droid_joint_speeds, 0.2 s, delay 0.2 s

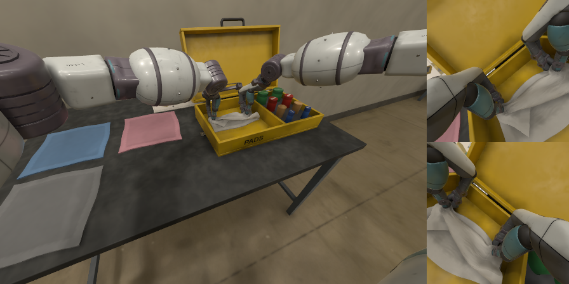R joints -25 119 48 90 93 -42 19, 836 -450 37, -7 -1 -100, 98 16 -7, 1, tips 21 44 154, 30 66 156, 6 65 155. L joints 134 1 -104 76 65 -64 74, 846 -267 42, 0 -1 -100, -98 18 0, 0, tips 23 -47 154, 31 -66 156, 6 -66 151. Torso joints 278. Base. Head -22 42. Camera 255 -31 434, 69 -28 -67, -37 -93 0

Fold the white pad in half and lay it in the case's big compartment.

[0.02, -0.01, 0.00, 0.01, 0.00, -0.01, 0.00, 1.00, 0.000, 0.000, 0.000, 0.000, 0.000, 0.000, 0.000, 0.000, 0.000, 0.01, 0.01, 0.01, 0.02, 0.00, -0.01, 0.00, 1.00, 0.000, 0.000, 0.000, 0.000, 0.000, 0.000, 0.000, 0.000, 0.000, 0.000, 0.000, 0.000, 0.00, 0.00, 0.00]
